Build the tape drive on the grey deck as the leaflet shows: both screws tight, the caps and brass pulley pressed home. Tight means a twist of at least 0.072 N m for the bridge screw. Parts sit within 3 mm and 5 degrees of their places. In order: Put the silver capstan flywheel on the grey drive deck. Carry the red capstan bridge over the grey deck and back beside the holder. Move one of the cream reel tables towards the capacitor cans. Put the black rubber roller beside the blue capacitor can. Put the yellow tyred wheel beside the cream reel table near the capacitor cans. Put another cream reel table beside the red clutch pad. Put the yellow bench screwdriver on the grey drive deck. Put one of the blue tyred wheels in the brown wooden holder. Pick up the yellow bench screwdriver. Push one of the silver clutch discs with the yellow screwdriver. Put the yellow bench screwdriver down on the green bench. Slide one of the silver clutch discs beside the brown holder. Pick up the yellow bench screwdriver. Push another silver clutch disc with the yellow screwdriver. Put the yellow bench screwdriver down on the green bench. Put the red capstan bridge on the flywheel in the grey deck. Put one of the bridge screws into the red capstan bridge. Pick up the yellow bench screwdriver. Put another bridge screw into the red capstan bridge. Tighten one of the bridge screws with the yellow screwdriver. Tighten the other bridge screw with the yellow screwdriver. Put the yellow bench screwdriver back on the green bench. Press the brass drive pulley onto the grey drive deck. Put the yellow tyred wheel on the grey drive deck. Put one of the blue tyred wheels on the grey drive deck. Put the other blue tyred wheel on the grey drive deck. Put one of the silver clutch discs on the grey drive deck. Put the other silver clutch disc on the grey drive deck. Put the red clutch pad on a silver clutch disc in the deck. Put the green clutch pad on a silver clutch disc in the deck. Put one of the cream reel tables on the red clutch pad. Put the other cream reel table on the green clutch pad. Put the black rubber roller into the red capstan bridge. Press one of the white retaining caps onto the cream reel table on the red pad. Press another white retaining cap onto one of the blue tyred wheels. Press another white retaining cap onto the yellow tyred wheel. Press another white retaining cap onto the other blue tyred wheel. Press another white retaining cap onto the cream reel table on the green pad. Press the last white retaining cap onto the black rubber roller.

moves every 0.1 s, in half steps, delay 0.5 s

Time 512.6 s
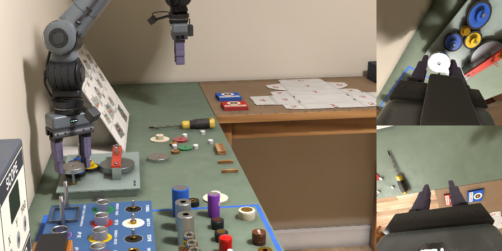C515 R491589758500600500491500600046e481486828 L433618579500600500582500557055e479490589

L500512500
L500510500
L500510500
L500510500
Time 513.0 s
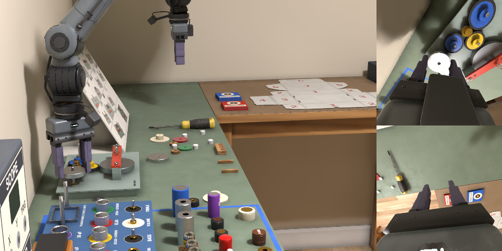C515 R491589758500600500491500600046e481486828 L433621579500600500582500557055e478493593

L500510500
L499510498
L500508500
hold
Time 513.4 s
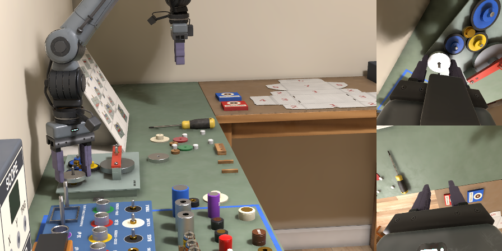C515 R491589758500600500491500600046e481486828 L433623579500600500582500557055e477495595

hold
L500500500
hold
R500500500
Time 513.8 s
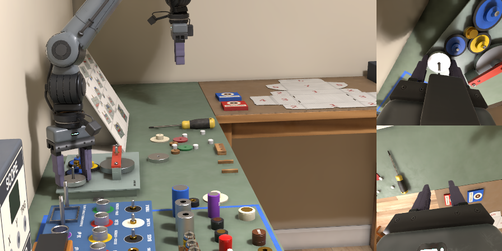C515 R491589758500600500491500600046e481486828 L433626579500600500582500557055e477498600

hold
L500500500500500500510
hold
hold
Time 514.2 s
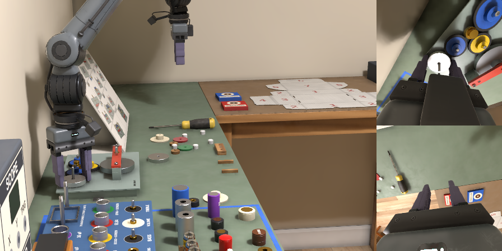C515 R491590758500600500491500600046e481486828 L433626579500600500582500557055e477498599

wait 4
L500484500
L501456502
L512436510
L526430529e549444413
